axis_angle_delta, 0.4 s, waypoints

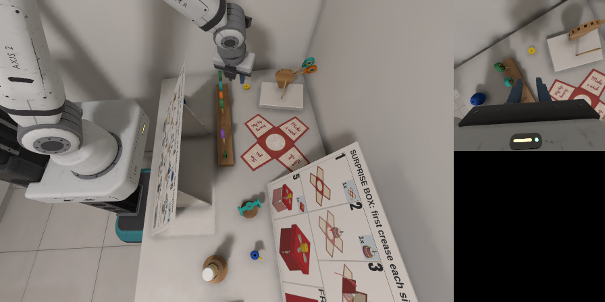R 506 232 140, 6 30 -95, 93 -36 -6, 28. Camera 504 -273 636, -6 44 -90, 100 -1 -7

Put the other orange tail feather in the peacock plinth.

position: -4.4 -1.5 -0.2; rotation: 0.15 -0.17 0.97 19.9
